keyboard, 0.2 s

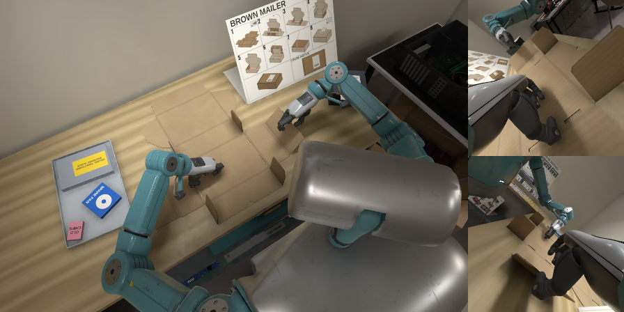R 166 852 585, -29 94 -18, -80 -34 -50, 27, tips 16 18 106, 16 77 107, 6 44 74. L -101 914 432, 0 100 1, -85 0 -53, 28, tips 16 -16 107, 16 -76 108, 6 -44 74. Base. Camera 913, -1 87 49, 100 1 0

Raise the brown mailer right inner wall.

R> a12 r7 s8 x1
